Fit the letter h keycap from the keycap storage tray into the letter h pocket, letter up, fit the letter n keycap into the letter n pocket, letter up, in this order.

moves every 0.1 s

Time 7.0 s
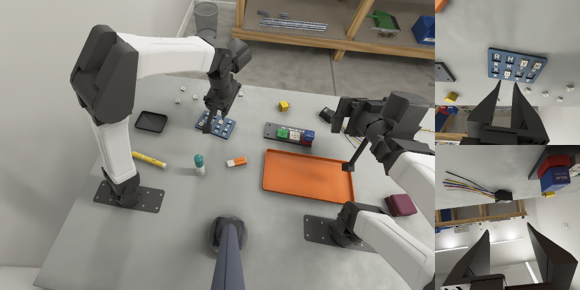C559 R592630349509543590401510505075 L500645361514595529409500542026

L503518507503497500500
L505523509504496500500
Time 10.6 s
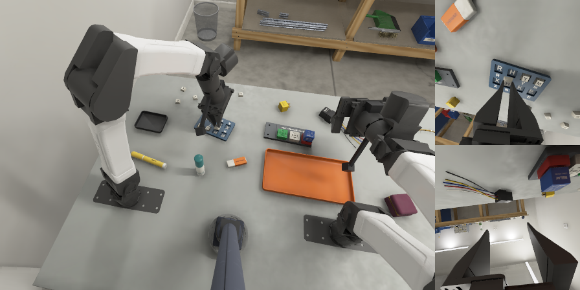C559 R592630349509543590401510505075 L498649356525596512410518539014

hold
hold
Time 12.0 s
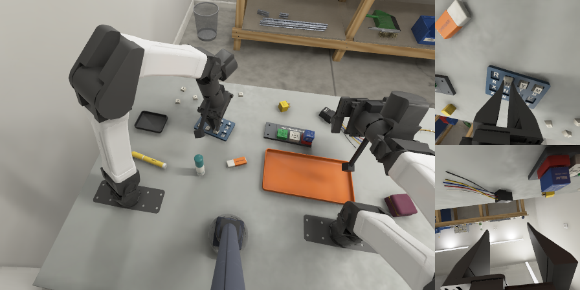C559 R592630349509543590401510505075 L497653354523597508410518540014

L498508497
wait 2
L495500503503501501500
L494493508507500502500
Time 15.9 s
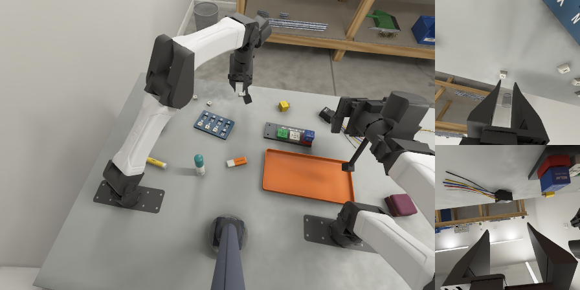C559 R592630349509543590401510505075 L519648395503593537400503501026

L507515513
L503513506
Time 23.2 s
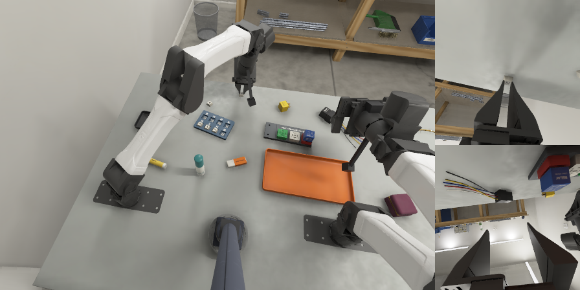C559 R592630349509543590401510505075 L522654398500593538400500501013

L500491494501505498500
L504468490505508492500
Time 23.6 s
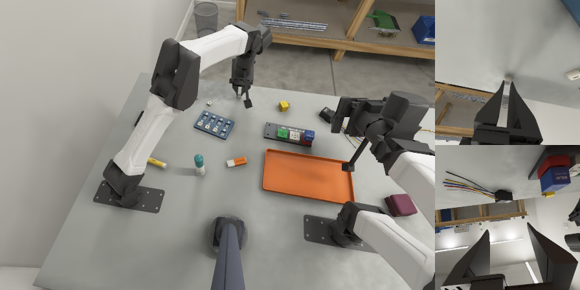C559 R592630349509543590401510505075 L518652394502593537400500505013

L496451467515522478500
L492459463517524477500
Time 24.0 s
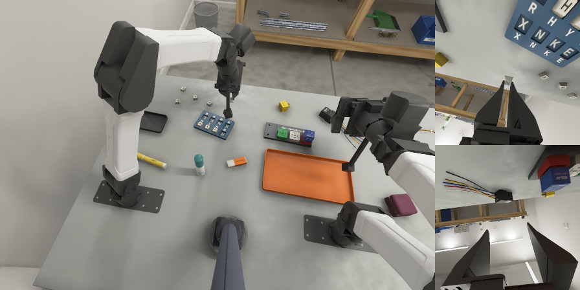C559 R592630349509543590401510505075 L510643380522587544403513522013

L488498461512520486500
L490500465511517488500
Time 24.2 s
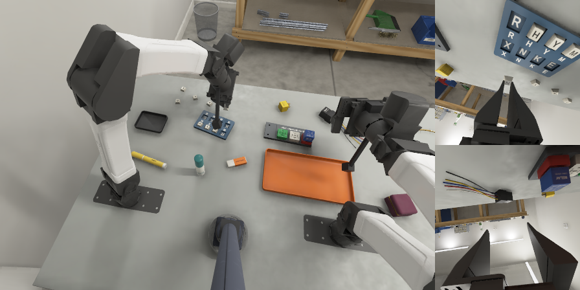C559 R592630349509543590401510505075 L505646373528585544406516529013

L494498470
L496496476509510491500
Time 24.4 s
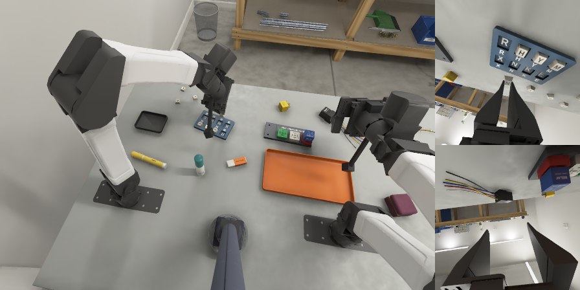C559 R592630349509543590401510505075 L502647367532583545408517534013

L499497481507508492500
L500499486505506494500
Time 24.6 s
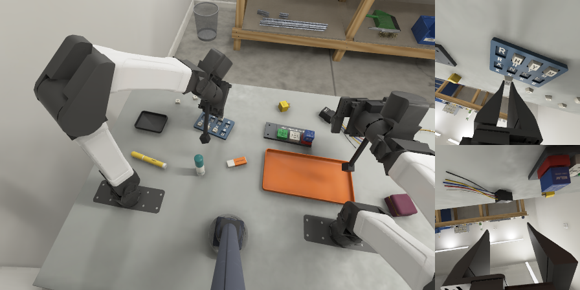C559 R592630349509543590401510505075 L501647364535582546409518537013

L501500491
L503499494
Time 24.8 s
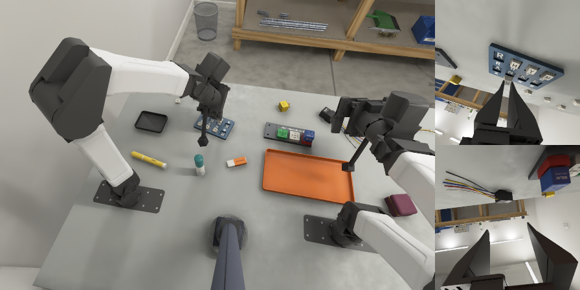C559 R592630349509543590401510505075 L500649363536581546409519537013

L504497497502504497500
hold
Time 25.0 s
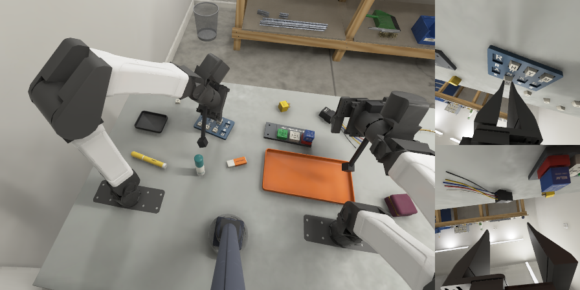C559 R592630349509543590401510505075 L500649363536581546409518538013

L506494498
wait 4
L505505499501504499500
L505514499500505501500
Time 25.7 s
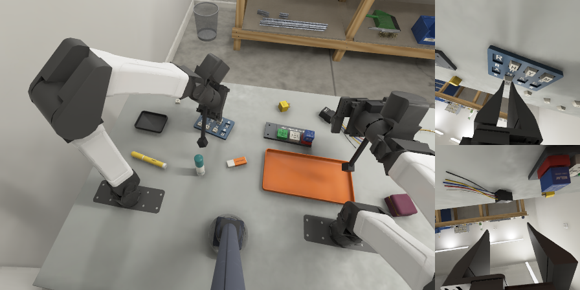C559 R592630349509543590401510505075 L500649363536581546409518538013

L505517499499505502500
L504519497
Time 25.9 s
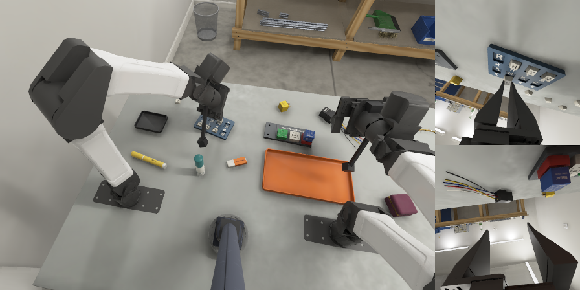C559 R592630349509543590401510505075 L501650363536581546410518539013

L503517496
L503512496499504501500
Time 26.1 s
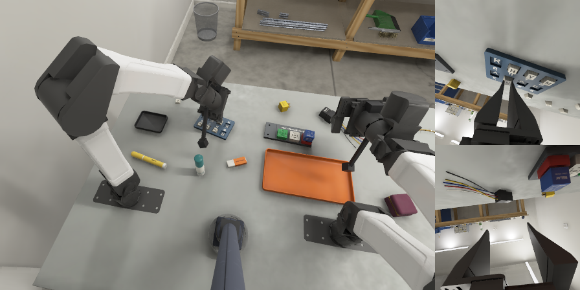C559 R592630349509543590401510505075 L501652363535582545410517539013

hold
hold
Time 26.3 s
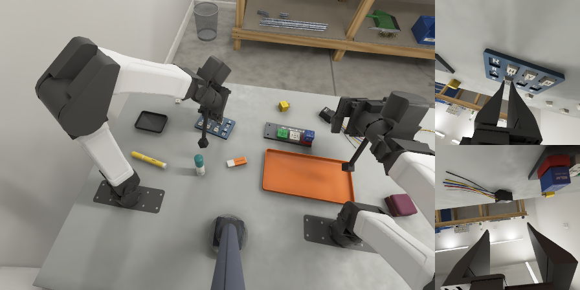C559 R592630349509543590401510505075 L501652363535582545410517539013

hold
hold
L494504496500501503500
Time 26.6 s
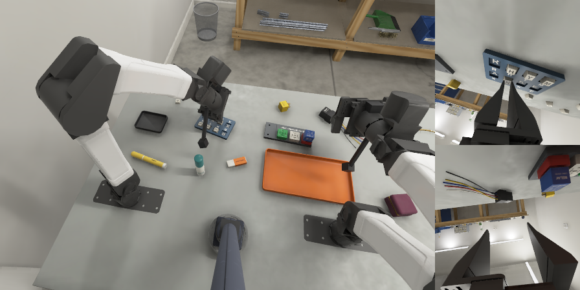C559 R592630349509543590401510505075 L501652363535582545410517540013

L488500496502499506500
L486499496
L486498496
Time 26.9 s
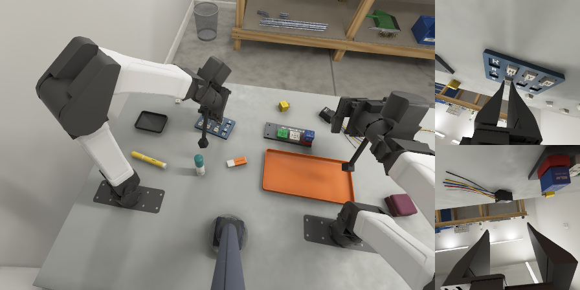C559 R592630349509543590401510505075 L501652364535582546410516539013

L487499497
L488501497
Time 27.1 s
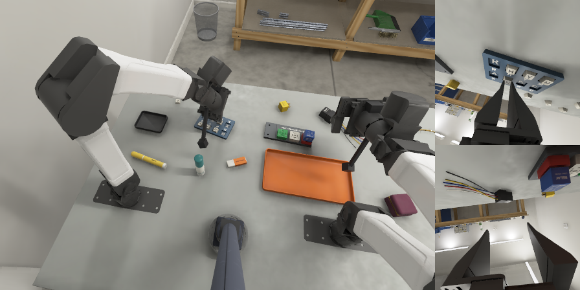C559 R592630349509543590401510505075 L500652364534582546409515539013

L488509496499500506500
L487517495497500508500
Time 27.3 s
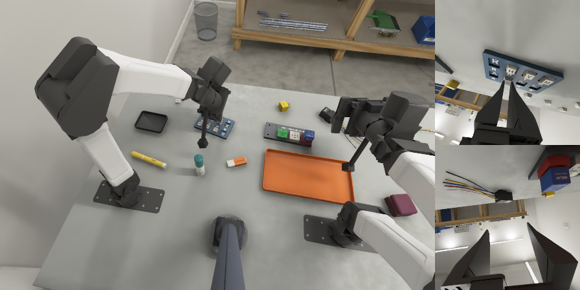C559 R592630349509543590401510505075 L500652364533582546409515539013

L487520494496500509500
L487521493
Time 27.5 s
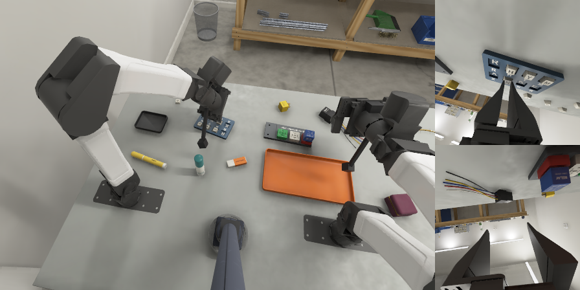C559 R592630349509543590401510505075 L500652364533582546409515539013

hold
hold
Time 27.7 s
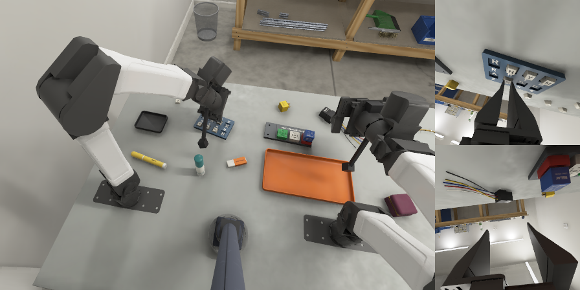C559 R592630349509543590401510505075 L500652364533582546409515539012

hold
hold
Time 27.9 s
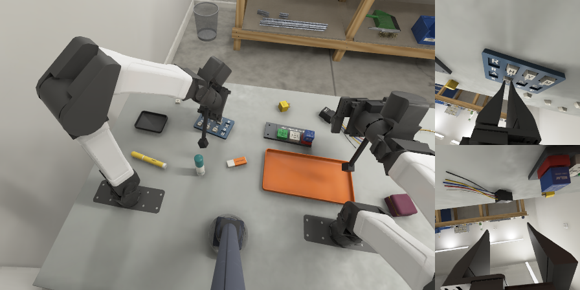C559 R592630349509543590401510505075 L500652364533582547409514539010

L486519491
hold
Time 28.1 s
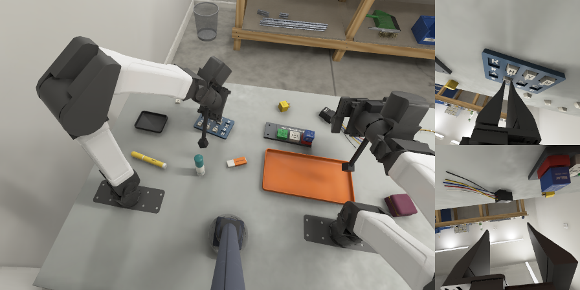C559 R592630349509543590401510505075 L500652364533582547409514539010

L500500500500500500500
L500500500500500500504
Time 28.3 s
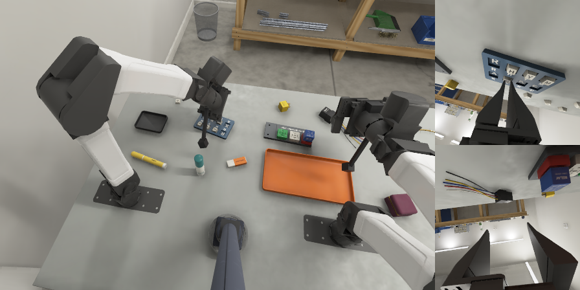C559 R592630349509543590401510505075 L500652364533582547409514538011

hold
L500501499500500500497
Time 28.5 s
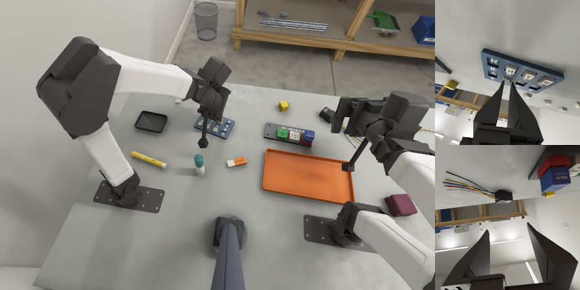C559 R592630349509543590401510505075 L500652364533582547409515538014

hold
hold
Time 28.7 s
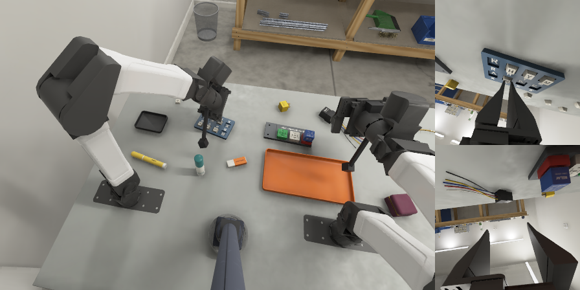C559 R592630349509543590401510505075 L500652364533582547409515539011

L498494498500500501515
L495486496499499502500
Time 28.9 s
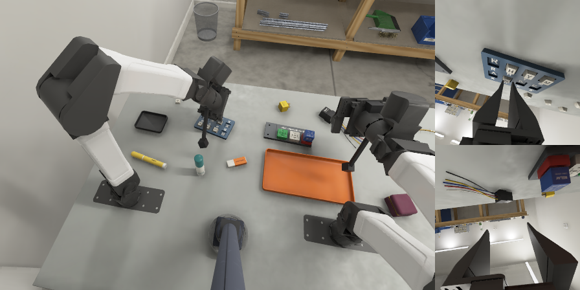C559 R592630349509543590401510505075 L500652364533582547409515539025

L489473491496497506500
L482460487493495510500
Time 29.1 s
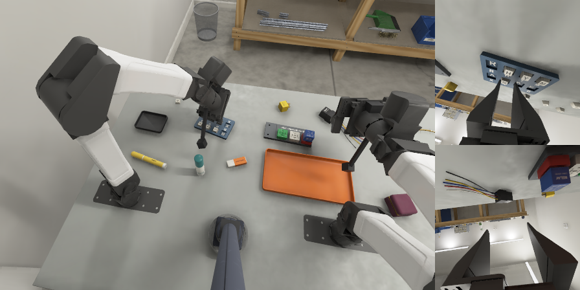C559 R592630349509543590401510505075 L499651363530584544408513538026

L480451485491493514500
L478449484489492518500
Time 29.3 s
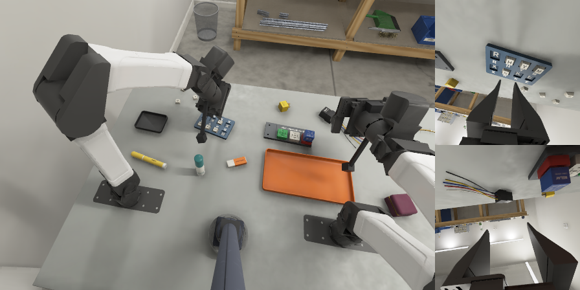C559 R592630349509543590401510505075 L498644363527586543407511536026

L477454480488492519500
L476461479488493519500
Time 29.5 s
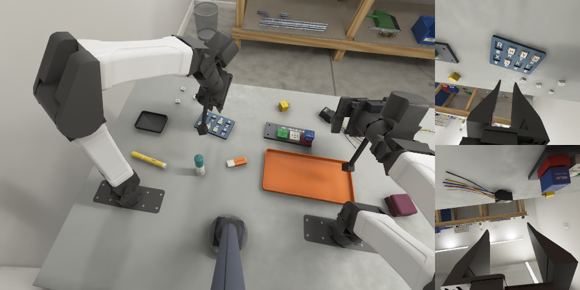C559 R592630349509543590401510505075 L498635362522589541406507533026

L480475482
L484488486492496512500
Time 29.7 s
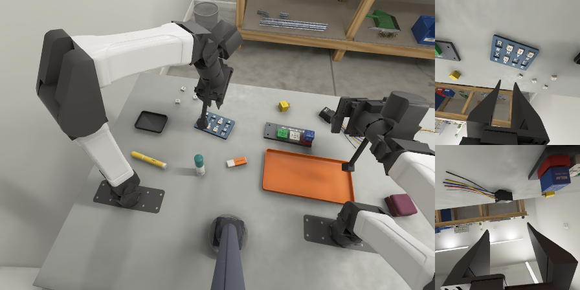C559 R592630349509543590401510505075 L497630361518590539405505532026

L487498490
hold
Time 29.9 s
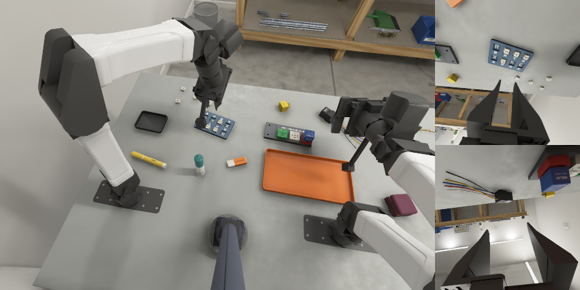C559 R592630349509543590401510505075 L494630359513593536405502531026

hold
hold
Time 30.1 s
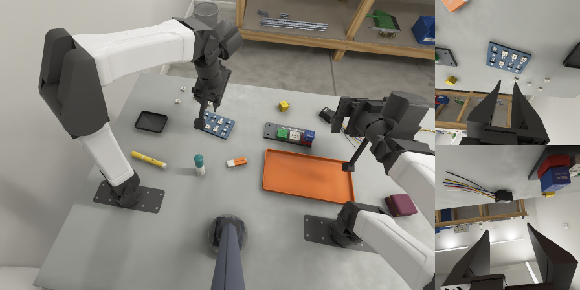C559 R592630349509543590401510505075 L494630358512593534405501531026

L499499501
hold
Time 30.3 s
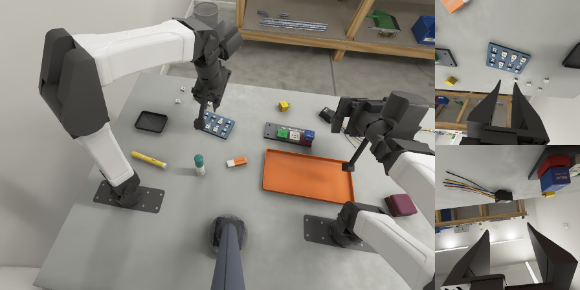C559 R592630349509543590401510505075 L493630358512593534405501531026

hold
hold
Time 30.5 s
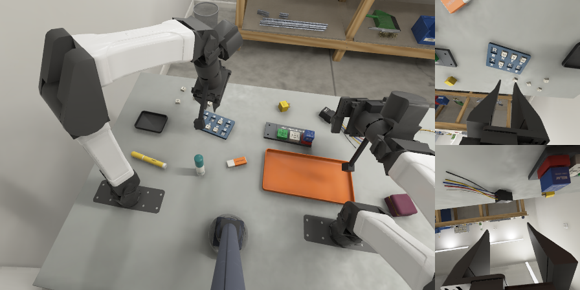C559 R592630349509543590401510505075 L493630358512593534405501531026

hold
hold
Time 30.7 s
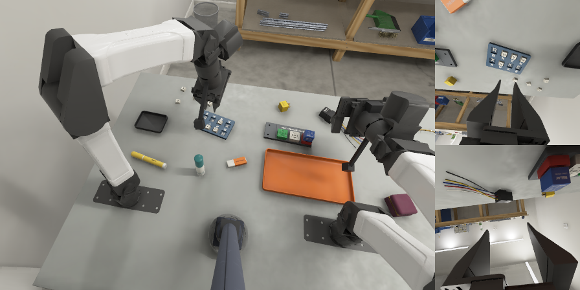C559 R592630349509543590401510505075 L493630358512593534405501531026

hold
hold
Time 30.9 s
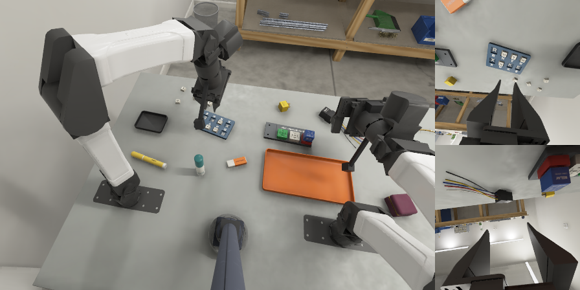C559 R592630349509543590401510505075 L493630358512593534405501531026

done
